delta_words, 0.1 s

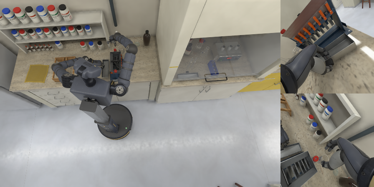R -293 1370 1089, 0 100 0, -61 0 79, 44, tips 15 17 124, 24 76 125, 6 76 125, -10 40 66, -21 39 60. L -480 1647 953, 14 99 1, -99 14 -4, 27, tips 15 -24 125, 24 -66 126, 7 -67 126, -10 -40 66, -21 -39 60. Base. Camera 1690, -1 93 36, 100 1 0

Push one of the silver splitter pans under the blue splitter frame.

R right 0t500500500i500500500m500500500r500500500l500500500 L down 5 tipaway 0 close 16t500499499i500504499m500502499r500500500l500500500 B500500500
